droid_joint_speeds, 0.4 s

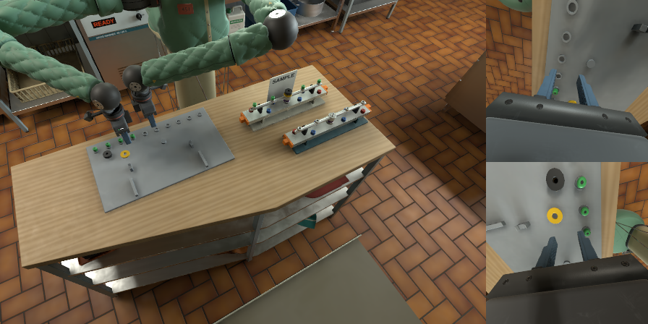R joints 102 76 -112 126 86 -80 -49, 590 -412 81, 0 1 -100, -99 -15 0, 40. L joints 99 -3 -104 101 96 -74 22, 543 -307 92, 0 1 -100, 99 15 0, 40. Torso joints 635. Base. Camera 1357 -246 938, -50 22 -84, 33 94 5

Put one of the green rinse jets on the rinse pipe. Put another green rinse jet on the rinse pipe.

[-0.02, 0.38, 0.06, -0.12, -0.02, -0.08, -0.49, 0.63, -0.08, -0.34, 0.01, -0.42, 0.03, -0.03, -0.07, 0.64, -0.014, 0.000, 0.000, 0.000]
